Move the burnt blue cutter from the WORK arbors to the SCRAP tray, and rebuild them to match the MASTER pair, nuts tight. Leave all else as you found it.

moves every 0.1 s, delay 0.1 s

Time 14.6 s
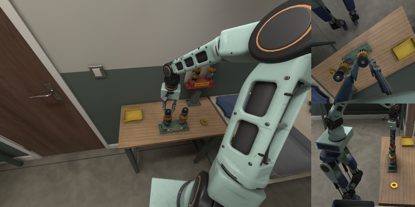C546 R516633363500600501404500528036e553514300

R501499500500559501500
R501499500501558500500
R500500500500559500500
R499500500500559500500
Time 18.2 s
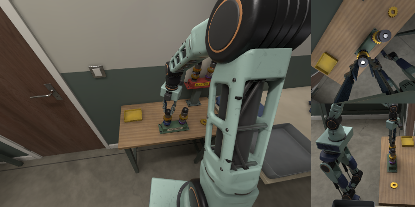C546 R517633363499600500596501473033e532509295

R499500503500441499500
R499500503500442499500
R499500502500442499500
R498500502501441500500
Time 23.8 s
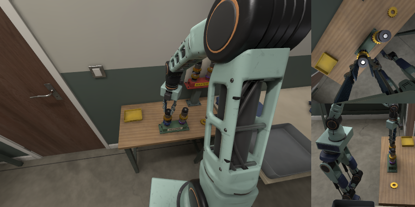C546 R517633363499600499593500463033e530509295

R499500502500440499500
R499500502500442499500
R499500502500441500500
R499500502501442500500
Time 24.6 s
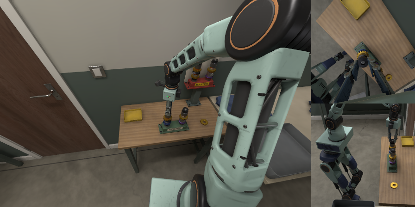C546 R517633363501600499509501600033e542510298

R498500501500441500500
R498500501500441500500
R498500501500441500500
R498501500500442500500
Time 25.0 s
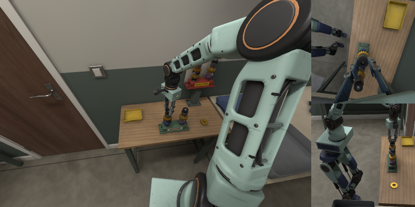C546 R517633363501600500437500577033e547512298

R498501500500445499500
R499501500500465499500
R499501500499487500500
hold
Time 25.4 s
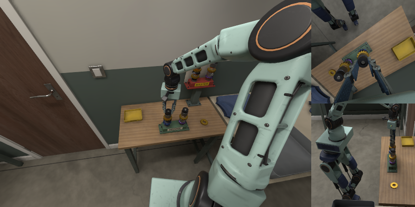C546 R517633363500600501401500516033e553513299

hold
R499501500500525500513
R499501500500549500500
R499501500500559500500
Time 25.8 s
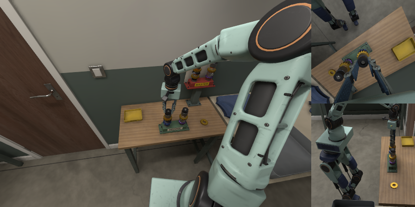C546 R516633364500600501407500538036e550513299

R500500500500560500500
R500499500500560501500
R500499500500560501500
R501500500500560500500
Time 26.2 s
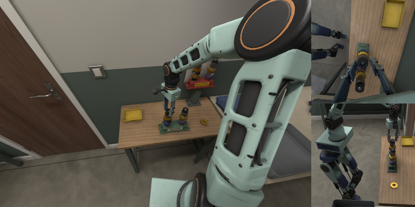C546 R516633363500600500461500592046e545511298

R500500500500559500500
R500500500500559500500
R500500500500560500500
R500500500500560500500
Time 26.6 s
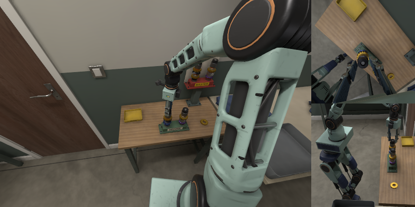C546 R516633363500600499547501588046e538510297

R500500500500559500500
R500500500501560500500
R500500500501560500500
R500499500500559501500
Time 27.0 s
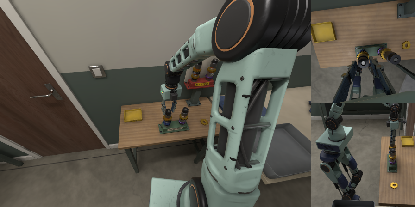C546 R516633363500600499598500519046e533509296

R500500500500560501500
R500500500500560500500
R500500499500559500500
R500500500500559500500
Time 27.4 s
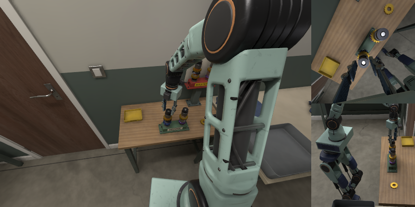C546 R516633363499600500576500435046e528509295

R500500500500552501460
R499500500500511500460
R500500500500466500460
R501500502500444500465
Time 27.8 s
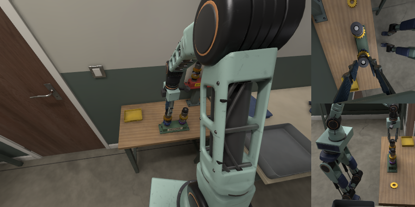C546 R516633363500600500534500406035e526509294

R500500502500438500500
R500500502501438500500
R500500502501439500500
R500500503500439499500e515501503
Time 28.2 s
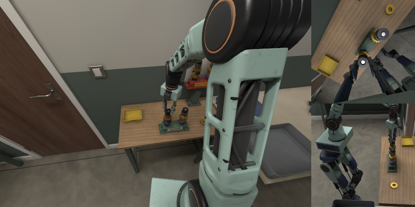C546 R517633363499600499590500456035e529509295

R499500503500439499500
R499500503500439500500
R499500503501438500500
R498500502501439500500
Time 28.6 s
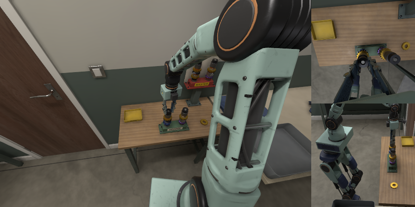C546 R517633363500600498590501543035e535509296

R498500502500439500500
R498500502500440500500
R498500502500439500500
R498500501500439501500
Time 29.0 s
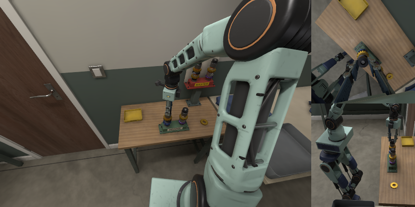C546 R517633363501600499513501599035e541510297

R498500501500438501500
R498500501500439500500
R498500500500438500500
R498499500499440500500
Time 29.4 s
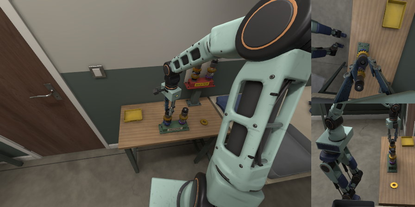C546 R517633363501600500438501579035e546511298

R499498500499444500500
R499498500500464500500
R499497500
hold
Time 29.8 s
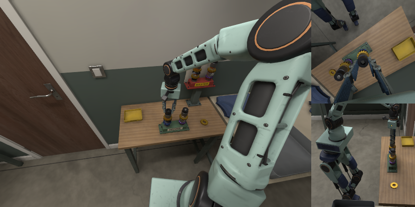C546 R516632363501600501401501514035e552513299

hold
hold
R500491500500501500500
R498482500500505500500
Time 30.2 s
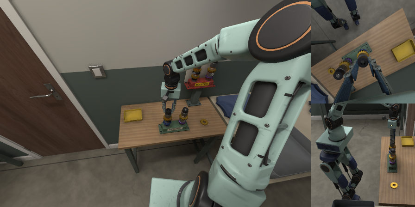C546 R516631363501600501401501515035e552513299

R491478498500520500500
R483483497500535500500
R476502497500546500500
R471521496500553501500
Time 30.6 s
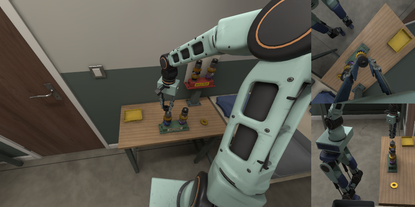C546 R511624363501600501413500549035e548510295

R473532496500555501500
R476535497501555500500
R478536497501555500500
R480537497500555501500
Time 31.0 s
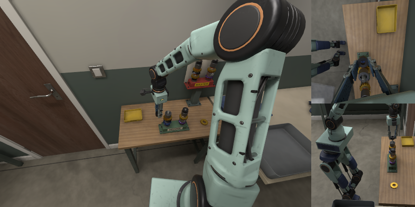C546 R500638361501600500476501597035e538513302

R481539497500556501500
R483539498501556501500
R485539498501555500500
R487540497501555500500
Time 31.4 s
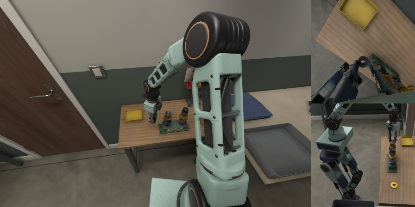C546 R492655360500600499556501583035e526519310

R488541499501553501500
R491540499500548501500
R495535499500533500500
R498529500501517500500
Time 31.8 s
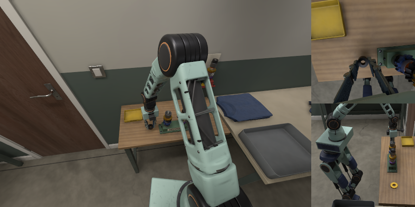C546 R488673359500600499597500524035e513528316

R499519500501506500500
R500509500
R500503500
hold
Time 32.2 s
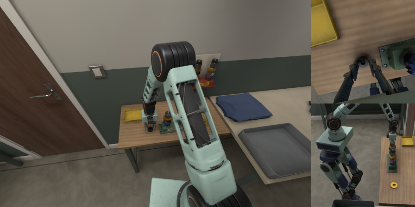C546 R488680359500600500599500515035e508533320

hold
R500500500
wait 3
R500500500500500500517
hold
hold
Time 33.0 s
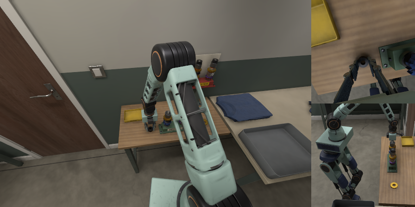C546 R488680359500600500599500515036e508533320

hold
hold
hold
R500497500
R500489499
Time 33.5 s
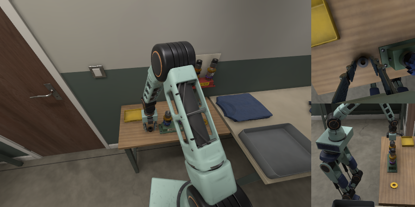C546 R488680359500600500599500515052e508533320

R501476499
R502460500
R503449500
R505445500
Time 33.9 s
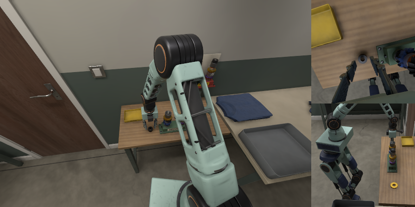C546 R488670359500600500599500515052e511527315

R509444501499501500500
R513446502
R517447503499500500522
R522449503
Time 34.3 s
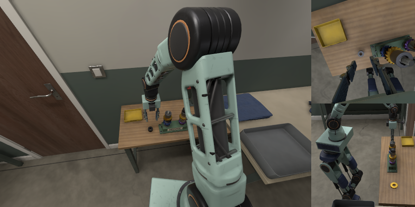C546 R492646360500600500599500515052e518514302

R528453504
R535458505
R540472506
R539496506
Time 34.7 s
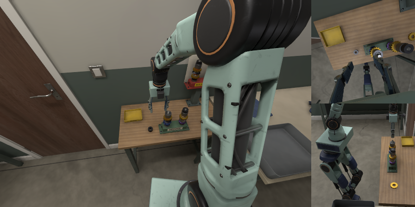C546 R506623362499600500599501515074e527506290

R530521505
R517541503
R507551501
R502555500
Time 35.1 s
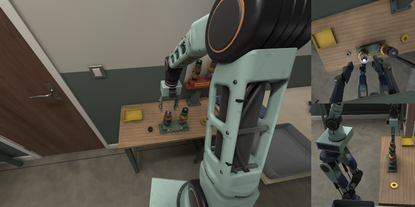C546 R516634363499600499599501515074e529510298

R500547501
R500533500
R500518500
R500508500
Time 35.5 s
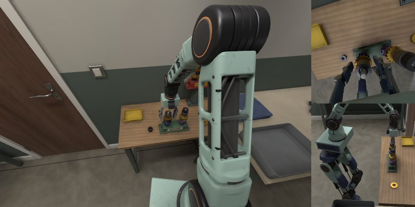C546 R517652363500600499599501515074e528516306

hold
hold
R500500499
R500500498500500500460
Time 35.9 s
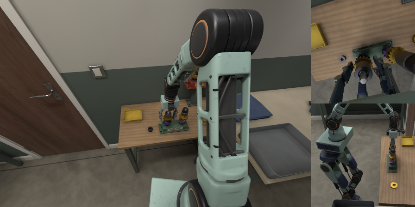C546 R517653363500600499599501515074e528516307

R500500499500500500460
R500500500500500500460
R501500500500500500460
R500500499500500500490
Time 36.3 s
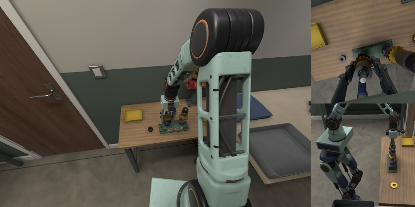C546 R517653363500600499599500515057e528516307

R500500500500500500490
R500499500500500500490
R500491499
R500479499
